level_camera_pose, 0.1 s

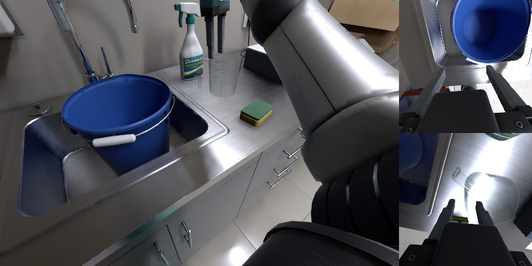R 52 172 555, 8 100 4, 62 -8 78, 40. L -251 52 282, 0 100 0, 81 0 58, 80. Camera 1245, 0 68 73, 100 0 0
R513543389508600504562492578040 L437513321500600500581500558080

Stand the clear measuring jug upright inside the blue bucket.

R513550389508600502561493579020
